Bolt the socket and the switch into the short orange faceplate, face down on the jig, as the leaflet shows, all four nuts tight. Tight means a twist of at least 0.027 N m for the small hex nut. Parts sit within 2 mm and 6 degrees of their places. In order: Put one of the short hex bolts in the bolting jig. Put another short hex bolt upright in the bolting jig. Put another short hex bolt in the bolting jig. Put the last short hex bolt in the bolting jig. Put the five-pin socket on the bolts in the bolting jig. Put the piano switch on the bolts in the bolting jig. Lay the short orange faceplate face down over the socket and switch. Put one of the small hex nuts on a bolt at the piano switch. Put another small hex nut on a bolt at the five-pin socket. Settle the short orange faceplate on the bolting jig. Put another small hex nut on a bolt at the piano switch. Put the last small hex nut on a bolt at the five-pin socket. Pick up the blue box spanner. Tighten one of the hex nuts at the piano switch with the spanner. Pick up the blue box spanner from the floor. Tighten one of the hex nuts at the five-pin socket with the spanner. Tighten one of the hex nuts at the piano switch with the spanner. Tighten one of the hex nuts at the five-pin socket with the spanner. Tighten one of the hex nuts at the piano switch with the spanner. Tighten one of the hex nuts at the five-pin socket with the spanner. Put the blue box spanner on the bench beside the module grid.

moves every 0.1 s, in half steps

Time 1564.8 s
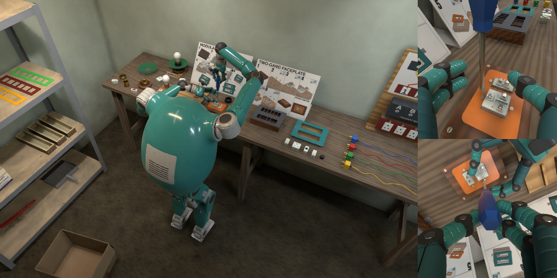C548 R516783636497600506439493579009t500486644i512518646m488507645e560737572 L510817635593534489488500401050t500534645i512467647m488467646e394821606

R499472501500484497500 L500492500500500497500
R496474502500474497500 L501482501498500493500
R496484502501466499500e496488499 L501468501497500489500
R499496499503462500500 L501454501498500484500
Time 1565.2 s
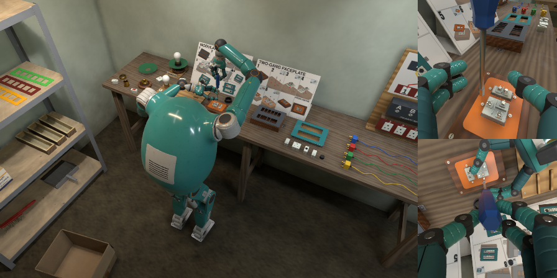C548 R515779636497600506426494567009t500486644i512518646m488507645e559734572 L510813636595529489488500401050t500534645i512467647m488467646e395821606

R500500497503460500500 L501446501498498482500
R499500499503460500500 L501446501497500480500
R499500499501460499500 L503444503497500477500
R499500499501460499500 L503444503498500479500
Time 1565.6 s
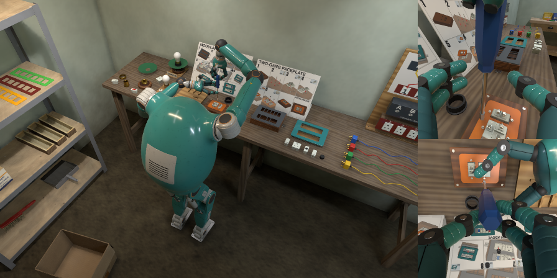C548 R515779635495600507409493541009t500486644i512518646m488507645e560735572 L511801636598515489489500401050t500534645i512467647m488467646e397822605

R500500497503460500500 L501448501497500480500
R501498499503460500500i500479491m500499499 L501454501497500483500
R501500499501460501500 L501468501498500487500
R500500500501466501500 L501482501500500492500
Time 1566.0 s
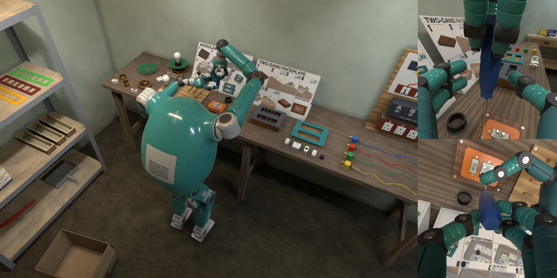C548 R515779635493599507401492512009t500486644i512518646m488507645e561737571 L511791636599503489489500401050t500534645i512467647m488467646e399824605

R500500500500482500500 L500492500
hold
hold
hold
L501500499t500495500i500505500m500505500
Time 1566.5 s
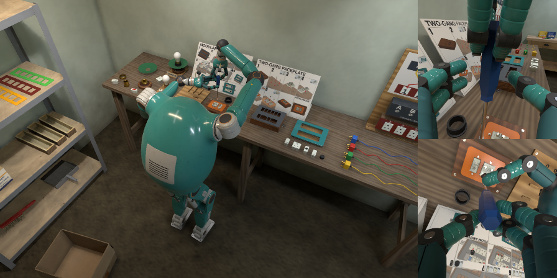C548 R515779635492599506400492504009t500486644i512518646m488507645e561737571 L511790636599501489489500401050t500534645i512467647m488467646e400824605

hold
Lt500495500i500505500
R500500500 Lt500495500i500505500m500505500
Rm500500501 Lt500495500i500505500m500505500
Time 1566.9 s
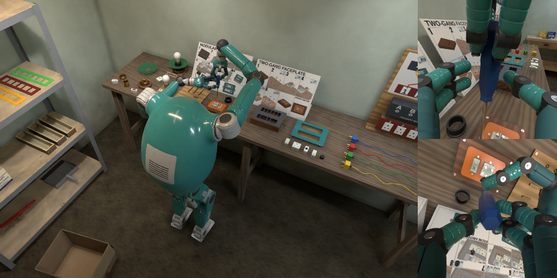C548 R515779635492599506400492504009t500486644i512518646m488507645e561737572 L512790636599501489489500401039t500528645i512472647m488472646e400824605

Lt500495500i500505500
Lt500495500i500505500m500504500
Lt500495500i500505500m500504500
Lt500495500i500505500m500504500
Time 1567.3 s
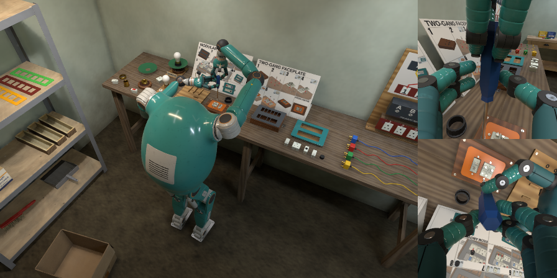C548 R515779635492599506400492504009t500486644i512518646m488507646e561737572 L512790636599501489489500401026t500522645i512479647m488478646e400824605

Lt500495500i500505500m500504500
Lt500501500i500505500m500504500
Li500505500m500504500
L500500500i500505500m500504500
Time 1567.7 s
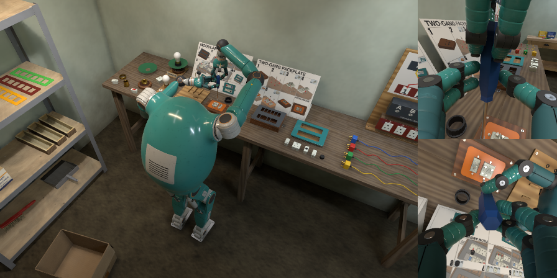C548 R515779635492599506400492504009t500486644i512518646m488507646e561737572 L512790636599501489489500401022t500522646i512484647m488482646e400824605

Li500506500m500504500
Li500501500m500504501
Lm500504500
Lm500505500
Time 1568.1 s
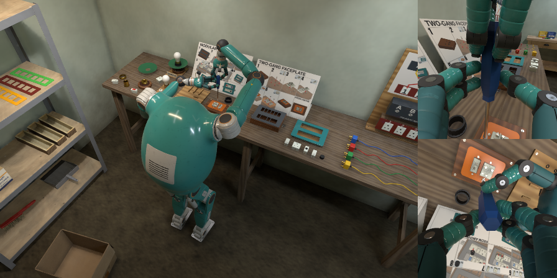C548 R515779635492599506400492504010t500486644i512518646m488507646e561737571 L512790636599501489489500401020t500523646i512485647m488486647e400824605

Lt500494498i500507498m500504498
Lt500486495i500513495m500509496
Lt500478491i500518493m500515493
Lt500478491i500517493m500516493
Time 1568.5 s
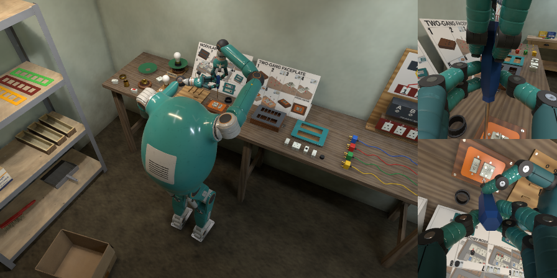C548 R515779635492599506400492504010t500486644i512518646m488507646e561737572 L512790636599501489489500401017t500521645i512487647m488487646e400824605

hold
Rt500511495i500485494m500500499
Rt500503499i500496499m500500499
Rt500499500i500501500m500501500
Rt500497500i500502500m500503501
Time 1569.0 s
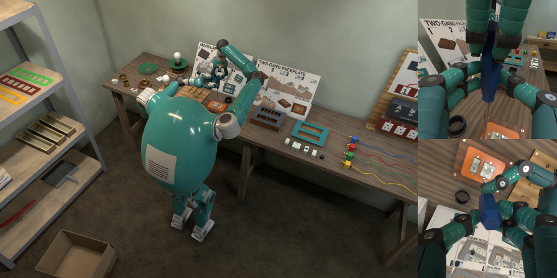C548 R515779635492599506400492504011t500485645i512519647m488508646e561737572 L512790636599501489489500401016t500521645i512487647m488487646e400824605

Rt500496500i500503500m500504501
Rt500494500i500504500m500508501
Rt500486500i500514499m500520500
Rt500485501i500515500m500524500
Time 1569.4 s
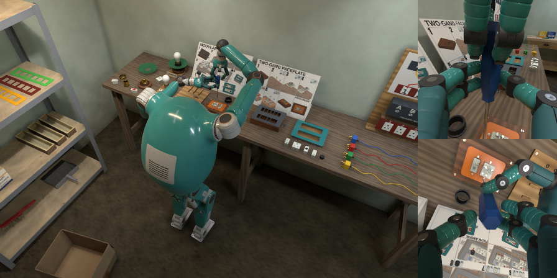C548 R515779635492599506400492504032t500475645i512528647m488520646e561737572 L512790636599501489489500401016t500521645i512487647m488487646e400824604

Ri500509500m500520500
Ri500502500m500510500
Rm500503500
Rt500499500
Rt500499500
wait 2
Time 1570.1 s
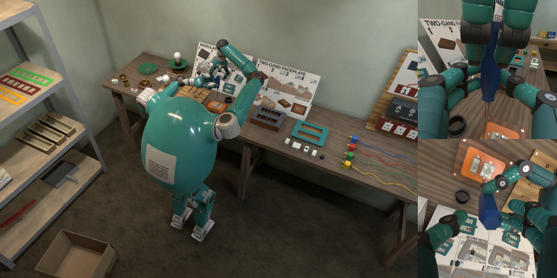C548 R515779635492599506400492504050t500466646i512533647m488533646e561737572 L512790636599501489489500401016t500521645i512487647m488487646e400824605

R500486500500498500500e498486496
R501468499
R501436499
R507418493500502500500
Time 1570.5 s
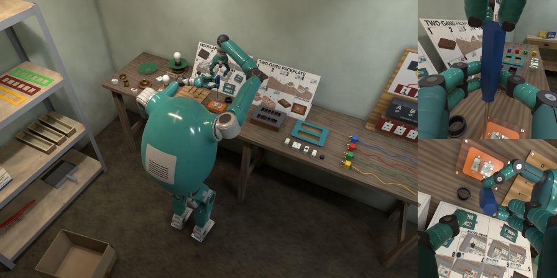C548 R515769635492599506400492503050t500466646i512533647m488533646e560733571 L512790636599501489489500401016t500521645i512487647m488487646e400824604

R526428464501508499500
R549456434501516496500
R563486414501522496500e582486434
R568506405501524496500
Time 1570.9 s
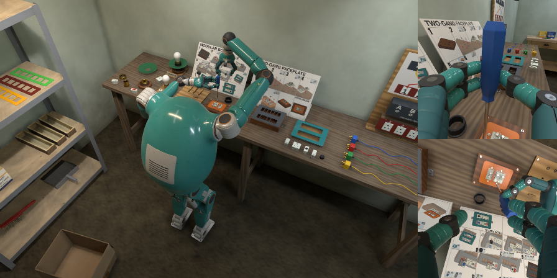C548 R526761620496599509401494516050t500466646i512533647m488533646e570727562 L512790636599501489489500401016t500521645i512487647m488487646e400824604

R571516402501526493500
R571520402500526494500 L500500500
R571518402501526496500 L500486500
R571518402501526496500 L501470499499500504500
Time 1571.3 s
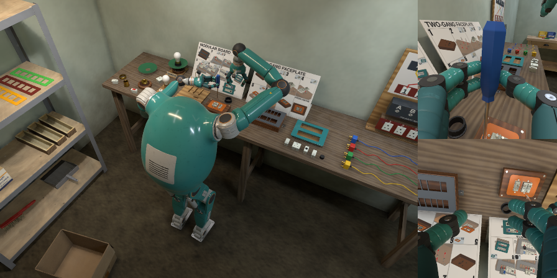C548 R540765602501599511405498532050t500466646i512533647m488533646e588729543 L512789636599501489489500401016t500521645i512487647m488487646e400823605

R570518401503526494500e552498390 L513458493493498519500
R568518402503526494500 L524456490487496531500
R570518403504526496500 L531464485483492541500
R571518402503526497500 L534476485481488546500
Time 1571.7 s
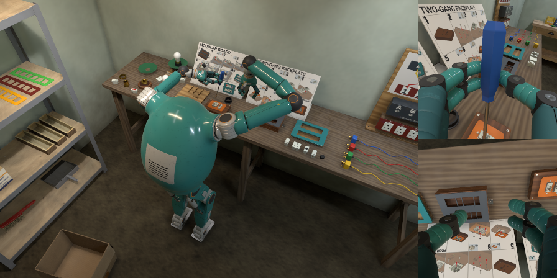C548 R556768580508599514414500550050t500466646i512533647m488533646e598729517 L516781634597521491493489401016t500521645i512487647m488487646e402811619

R571518402504524496500 L534486485483484547500
R571516402504524496500 L534490485483480547500
R570516401504526496500 L534492485483478547500
R568516402504526496500 L536496485481476546500t500480492i500518492
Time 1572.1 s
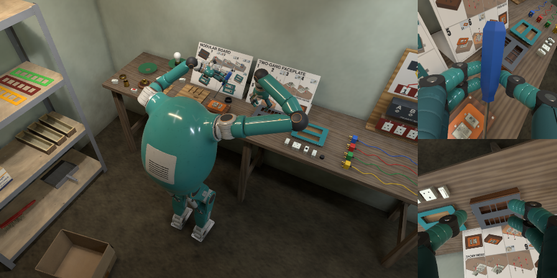C548 R573773556515598516427500568050t500466646i512533647m488533646e597729485 L524779631583556500516476404016t500521645i512487647m488487646e416795633

R566516408506524494500 L538500483483474544500
R560514416506520497500 L538504483484472543500
R544510439504516498500e444492414 L539508485484470543500
R527506463503510497500e466500451 L541514483483468541500
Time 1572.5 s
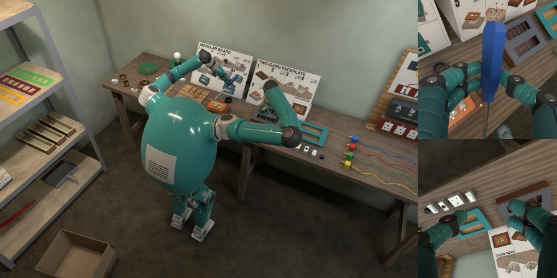C548 R584775542519597517436499577050t500466646i512533647m488533646e584727458 L531780628563577506541474413016t500521645i512487647m488487646e436780637

R512502484501504499500 L545522482483466539500
R504500496 L546528483481464537500
L546536483481462537500
L548544482483460536500
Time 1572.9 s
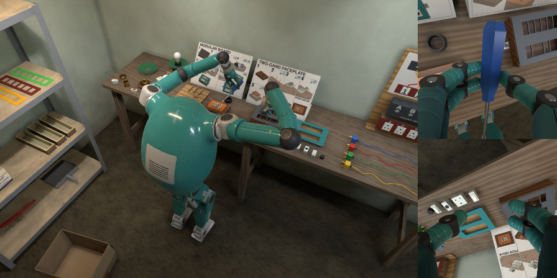C548 R586775539520596518437499578050t500466646i512533647m488533646e582727455 L540787625536593507570478432016t500521645i512487647m488487646e457771632

L549556480484460534500
L549570483487460531500
L544590486489464529500
L535604489494472524500
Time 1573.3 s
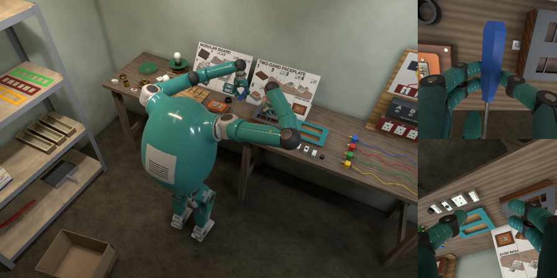C548 R586775539520596517437499578050t500466646i512533647m488533646e582727455 L551805621507600502591494460016t500521645i512487647m488487646e474769620

L524608495498482514500
L511600500
L504574501
L501544501
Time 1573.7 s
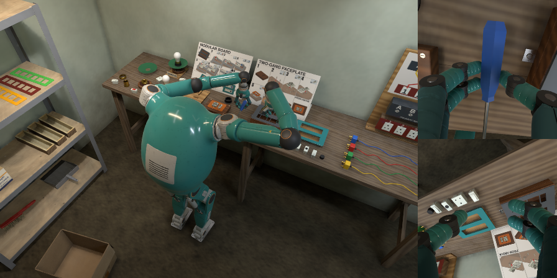C548 R585775540520596517437499578050t500466646i512533647m488533646e582727455 L553824620503600502594498465016t500521645i512487647m488487646e478777614

L501520501
hold
hold
L500498500500498500500
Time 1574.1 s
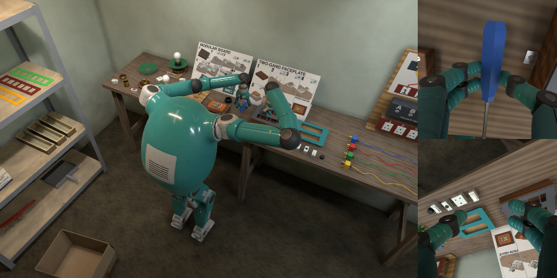C548 R586775539520596518437499578050t500466646i512533647m488533646e582727455 L553826620503600502594498465016t500521645i512487647m488487646e478778614

hold
hold
L499514499500502500500
L497526497500504500500
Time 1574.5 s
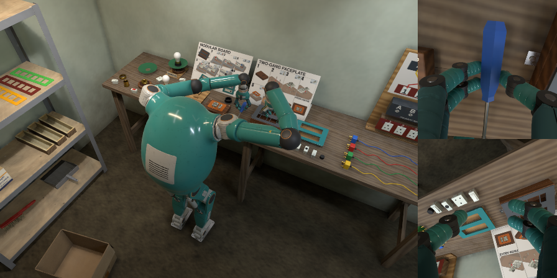C548 R586775539520596518437499578050t500466646i512533647m488533646e582727455 L553828620503600502593498465016t500521645i512487647m488487646e478779613

L497532497499506501500
L499528499
L499526499499502499500
L499520499
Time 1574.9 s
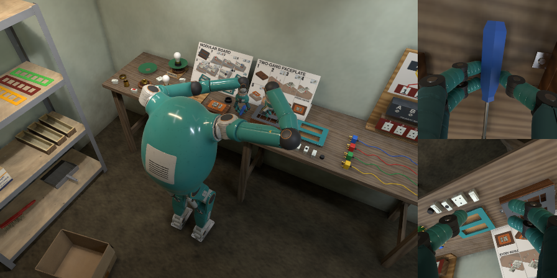C548 R586775539520596518437499578050t500466646i512533647m488533646e582727455 L552834620503600501593497462016t500521645i512487647m488487646e477782613

L500514500
L500508500
hold
L500500500
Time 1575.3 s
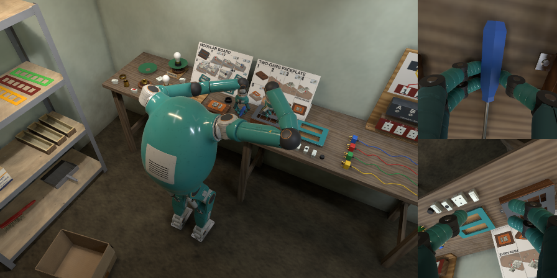C548 R586775539520596518437499578050t500466646i512533647m488533646e582727455 L552835620503600501593497462016t500521645i512487647m488487646e477783612

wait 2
Lt500476489i500521490m500519491
L500502500t500481492i500517493m500515494
Lt500493498i500506498m500505498
Lt500501500i500499500m500499500
Lt500502500i500498500m500498500
Lt500503500i500497500m500497500
Lt500504500i500496500m500496500
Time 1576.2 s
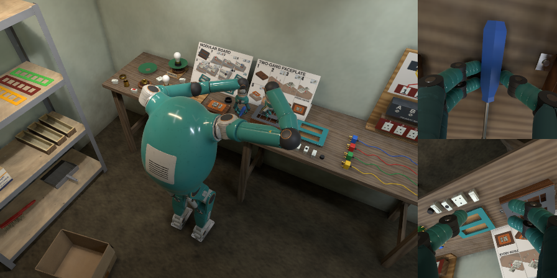C548 R586775539520596518437499578050t500466646i512533647m488533646e582727455 L552836620503600501593497462021t500523645i512485647m488485646e477783612

Lt500513500i500484500m500484500
R500500500 Lt500510500
Lt500505500m500489500
Lm500495500
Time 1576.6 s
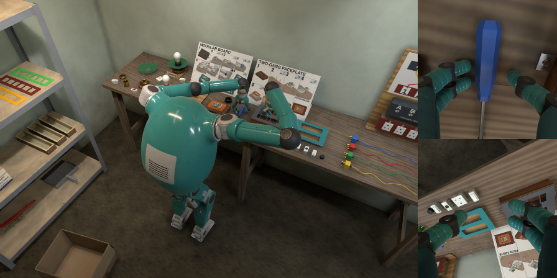C548 R586775539520596518437499578050t500466646i512533647m488533646e582727455 L552836620503600501593497462044t500533645i512472647m488472646e477783612

hold
hold
L500486500500502500500m500499500e500488508
L500466500501502499500
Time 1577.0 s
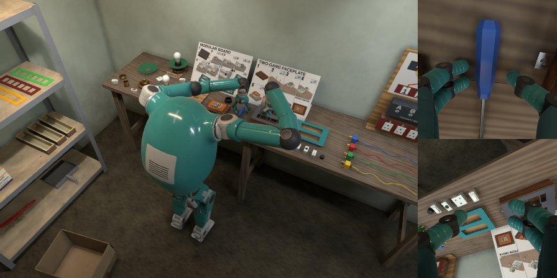C548 R586775539520597517437499578050t500466646i512533647m488533646e582727455 L552833620504600501592497461046t500533645i512469647m488469646e477782613

L499436501503504494500
L493412502504508493500
L473402505508514491500
L448408508508518491500
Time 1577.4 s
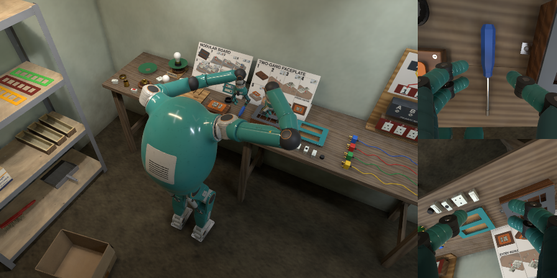C548 R586775539520596518437498578050t500466646i512533647m488533646e582727455 L549815621510599506589494454046t500533645i512469647m488469646e473777619

L418432516510522493500e427494560
L396454522513526495500e405490567
L386466524513530498500e391476568
L386472521513530498500e384460564
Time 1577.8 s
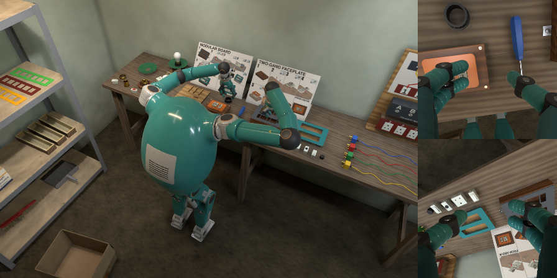C548 R586775540519596518437498578050t500466646i512533647m488533646e582727455 L530805625516598512579495439046t500533645i512469647m488469646e454774633

L386472521513530498500e378446555
L386472521511528500500e381458538
L392472521511526500500e387474523
L403478518511524500500e398482511
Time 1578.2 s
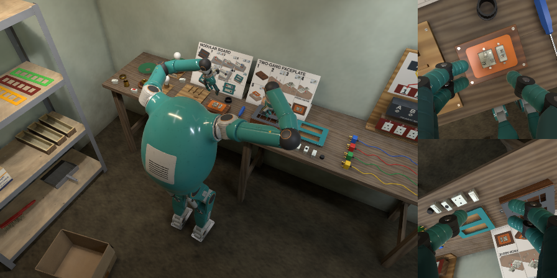C548 R586775539520596518437498578050t500466646i512533647m488533646e582727455 L506798629521596518564501424046t500533645i512469647m488469646e427766642

L430484513509518503500
L458488510506512503500
L482496505
hold
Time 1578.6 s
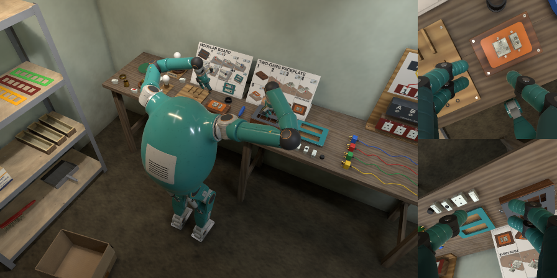C548 R586775539520596518437499578050t500466646i512533647m488533646e582727455 L495795631522595521557505418046t500533645i512469647m488469646e416764642

hold
L500500500
hold
hold
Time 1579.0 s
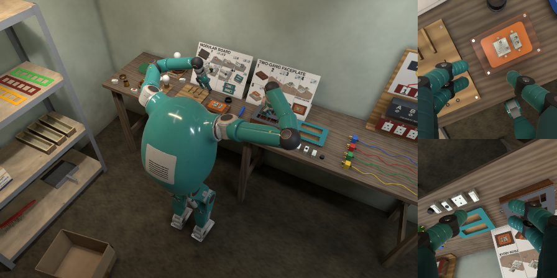C548 R586775539520596518437499578050t500466646i512533647m488533646e582727455 L495795631522595521557505418046t500533645i512469647m488469646e416764642

hold
hold
hold
hold
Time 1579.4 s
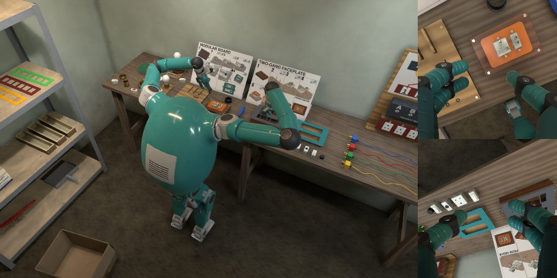C548 R586775539520596518437499578050t500466646i512533647m488533646e582727455 L495795631522595521557505418046t500533645i512469647m488469646e416764642

done
